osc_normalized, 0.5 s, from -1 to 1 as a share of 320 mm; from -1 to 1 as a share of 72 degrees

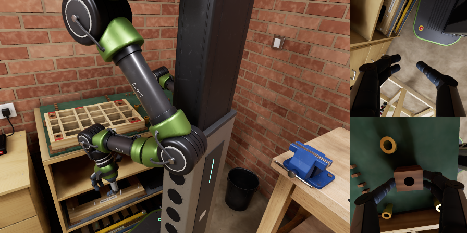R 356 -310 908, -3 -6 -100, -88 48 0, 51, tips 0 -33 145, 12 35 147, -12 35 147. L 133 229 835, 20 3 -98, -97 -15 -21, 32, tips 0 25 145, 12 -24 146, -12 -24 146. Base. Camera -417 563 1513, 51 -70 -49, -78 -62 7

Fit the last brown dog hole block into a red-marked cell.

[0.053, 0.072, 0.198, 0.000, 0.000, 0.007, 0.43, 0.000, 0.000, 0.000, 0.000, -0.003, -0.001, 0.000, -0.003, -0.001, 0.000, 0.000, 0.000, 0.000, 0.000, 0.000, 0.49, 0.000, 0.000, 0.000, 0.000, 0.000, 0.000, 0.000, 0.000, 0.000, 0.000, 0.000, 0.000]
